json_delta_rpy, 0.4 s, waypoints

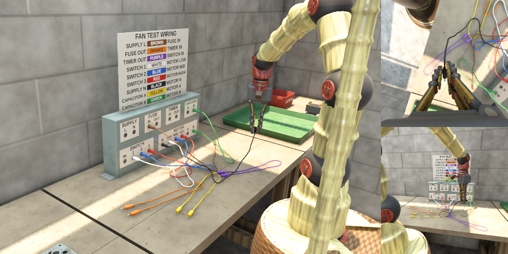R 397 -319 194, 3 -7 -100, 90 44 0, 11. Base. Camera -177 928 681, 55 -76 -35, -80 -60 4

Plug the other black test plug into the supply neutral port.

{"arm": {"position": {"x": 25.4, "y": 151.8, "z": 73.9}, "rotation": {"roll": 0.6, "pitch": 0.1, "yaw": 18.6}, "grip": 0.00}}
